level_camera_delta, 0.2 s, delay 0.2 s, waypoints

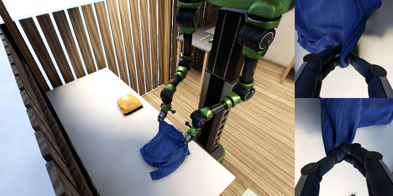R 48 1055 922, -36 84 -40, -52 -54 -66, 0, tips 0 -6 145, 12 3 147, -12 6 147. L 202 1057 717, -50 83 -24, 71 55 44, 0, tips 0 6 146, 12 -6 148, -12 -5 147. Base. Camera 1134, -4 66 75, 100 5 0

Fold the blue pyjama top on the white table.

R469433475502474520500t500524485i500479488m500479489 L469434476495502517500t500474485i500522488m500521489
